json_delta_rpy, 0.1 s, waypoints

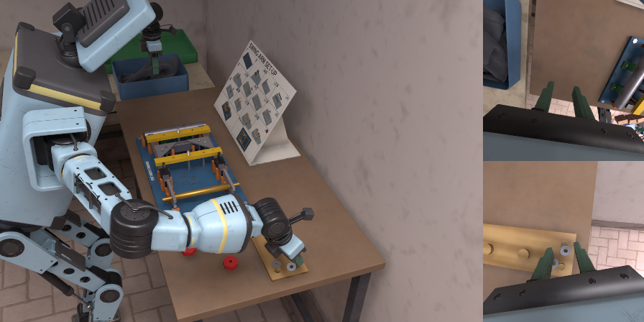R 568 -539 57, 41 14 -90, 32 -95 0, 40. L 395 385 182, 0 0 -100, 1 -100 0, 36. Base. Camera 133 -1350 1036, 27 76 -60, 95 -32 2

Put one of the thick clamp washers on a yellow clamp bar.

{"right": {"position": {"x": 1.0, "y": -0.2, "z": -33.0}, "rotation": {"roll": -0.9, "pitch": 3.0, "yaw": 3.5}}, "left": {"position": {"x": -0.2, "y": -0.3, "z": 0.2}, "rotation": {"roll": -0.3, "pitch": 0.0, "yaw": 0.0}}, "base": {"forward": 0.3, "left": -0.5, "turn_left": 0.0}}
